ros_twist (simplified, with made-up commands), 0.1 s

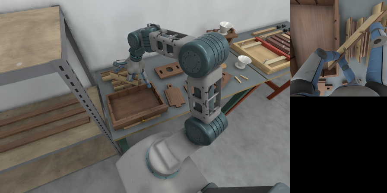R 497 -73 1002, 18 12 -98, 60 -80 1, 0, tips 0 -8 156, 103 0 153, 0 9 157, -109 0 151. Base. Head -30 54. Camera 3 126 1548, 51 -29 -81, -50 -86 0

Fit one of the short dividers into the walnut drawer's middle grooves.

twist: {linear: {x: -0.197, y: 0.091, z: 0.006}, angular: {x: 0.01, y: -0.03, z: -1.11}}
gripper: {position: 0.000}
thumb: {thumb_x: 0.000, thumb_y: 0.000, thumb_z: 0.000}
index: {index_x: -0.033, index_y: 0.000, index_z: 0.004}
middle: {middle_x: 0.000, middle_y: 0.000, middle_z: 0.000}
ring: {ring_x: 0.000, ring_y: 0.000, ring_z: 0.000}
cmd_vel: {linear: {x: 0.000, y: 0.000}, angular: {z: 0.00}}
head: {pan: 0.00, tilt: 0.00}
